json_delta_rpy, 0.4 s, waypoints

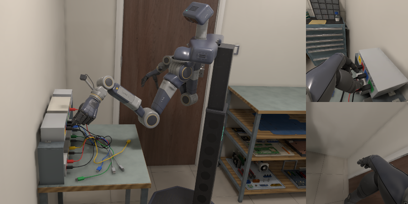R 390 -278 134, 0 0 -100, 100 0 0, 96, tips 15 -12 123, 21 106 124, 4 106 125, -13 107 122, -28 104 102. L 454 654 225, 56 31 -76, 48 -88 0, 11, tips 15 -29 125, 15 -66 125, 7 -44 72, -10 -41 63, -22 -39 58. Base. Camera -224 1760 834, 26 -90 -36, -95 -30 8

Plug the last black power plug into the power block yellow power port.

{"right": {"position": {"x": 0.1, "y": 0.0, "z": -0.1}}, "left": {"position": {"x": -20.8, "y": -17.3, "z": 19.6}, "rotation": {"roll": -1.4, "pitch": 2.7, "yaw": -11.5}, "grip": 0.12, "thumb": {"thumb_x": -0.2, "thumb_y": 0.3, "thumb_z": 0.0}, "index": {"index_x": 0.3, "index_y": -0.2, "index_z": -0.1}, "middle": {"middle_x": 0.0, "middle_y": 0.0, "middle_z": 2.0}, "ring": {"ring_x": 0.0, "ring_y": 0.0, "ring_z": 2.0}, "little": {"little_x": 0.9, "little_y": -0.2, "little_z": 1.5}}, "base": {"forward": 0.1, "left": 0.0, "turn_left": 0.0}}
